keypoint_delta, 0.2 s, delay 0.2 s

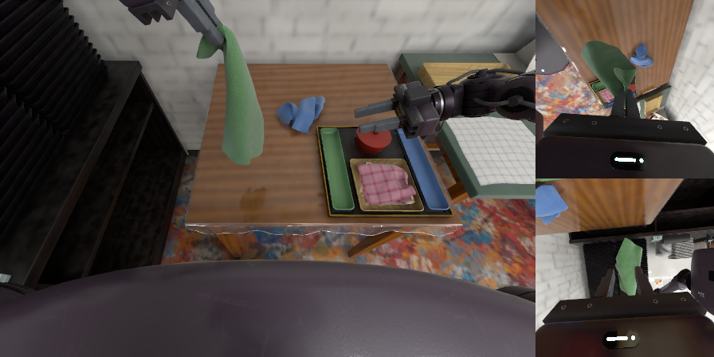R 207 339 341, -95 31 0, 0 0 -100, 36. L -76 157 330, 40 87 28, 24 -40 89, 3. Base. Head 0 60. Camera 1251, 0 87 50, 100 0 0

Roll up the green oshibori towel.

R500500500500500500500500500 L501501505513495493500502491 B500500500
